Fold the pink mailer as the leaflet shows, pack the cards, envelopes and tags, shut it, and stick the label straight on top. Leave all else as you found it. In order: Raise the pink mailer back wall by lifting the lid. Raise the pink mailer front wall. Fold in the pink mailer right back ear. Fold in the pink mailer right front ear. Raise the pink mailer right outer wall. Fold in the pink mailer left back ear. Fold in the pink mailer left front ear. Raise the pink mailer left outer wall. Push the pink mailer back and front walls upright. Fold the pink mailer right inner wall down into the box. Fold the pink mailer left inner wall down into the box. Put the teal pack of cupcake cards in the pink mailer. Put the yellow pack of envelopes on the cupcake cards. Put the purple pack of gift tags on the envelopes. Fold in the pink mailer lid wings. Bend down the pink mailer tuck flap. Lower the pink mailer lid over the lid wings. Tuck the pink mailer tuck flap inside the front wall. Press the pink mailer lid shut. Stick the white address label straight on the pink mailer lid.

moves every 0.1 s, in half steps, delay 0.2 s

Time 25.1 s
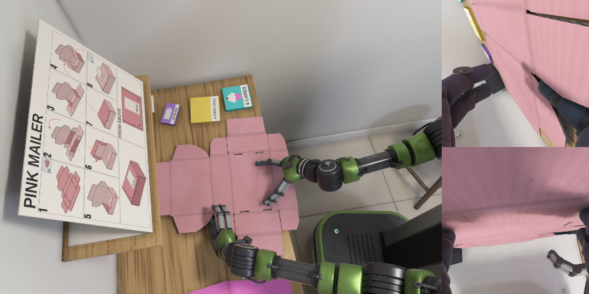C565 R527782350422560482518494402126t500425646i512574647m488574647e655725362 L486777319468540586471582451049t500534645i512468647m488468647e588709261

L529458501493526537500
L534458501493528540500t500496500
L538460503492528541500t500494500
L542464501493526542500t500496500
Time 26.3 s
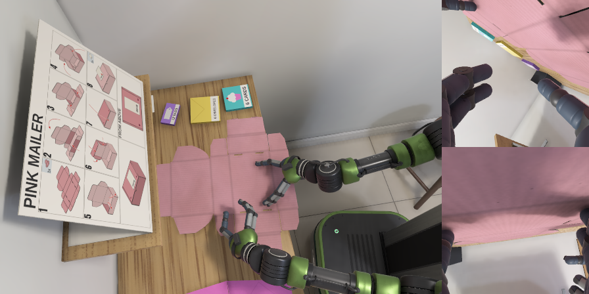C565 R527782350422560482518494402126t500424645i512574646m488574647e655725362 L505764321477534591416541464048t500533646i512468647m488468647e616723255

L560530502492504534500
Rt500502501 L551532498493504527500
L544532498493506522500
L537532497493506517500
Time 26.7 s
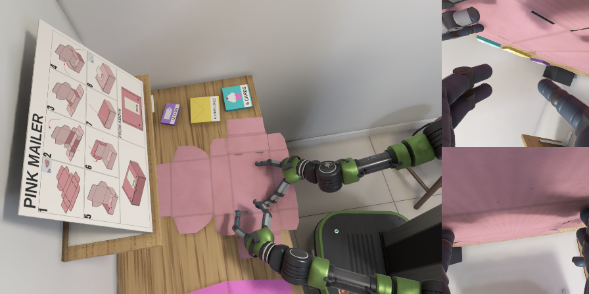C565 R527782350422560482518494402126t500424645i512574646m488574647e655725362 L515767321473533590409522465048t500533646i512468647m488468647e627725253

Rt500503501 L528526499493504512500
Ri500499501 L504504501499500502500
L476478502506496489500
L449460502511494476500
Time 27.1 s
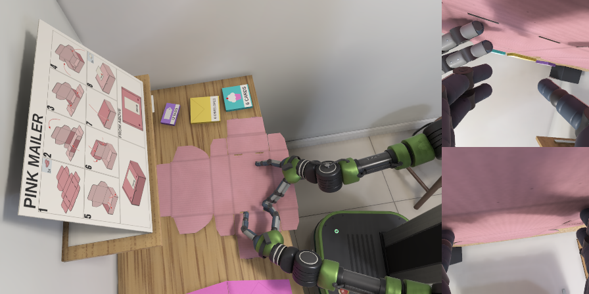C565 R527782350422560482518494402126t500424645i512574646m488574647e655725362 L520772321472534590407512466048t500533646i512468647m488468647e631726252

L433454500511492466500
L426460495511492458500
Ri500498500 L425470494510492456500
Rt500503502 L427484491509490454500
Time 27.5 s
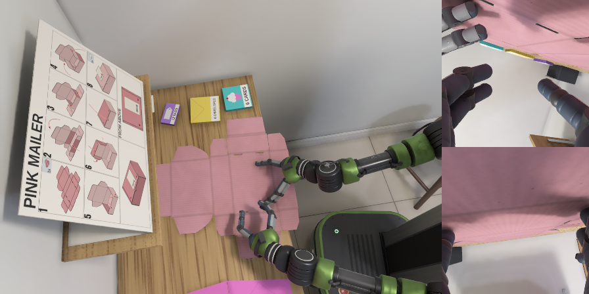C565 R527782350422560482518494402126t500425645i512575647m488574647e655725362 L513767321474533591410525465048t500533646i512468647m488468647e623724254

L430494490508488456500
L436504492506484455500
L442510492507482458500
L450512483505480459500
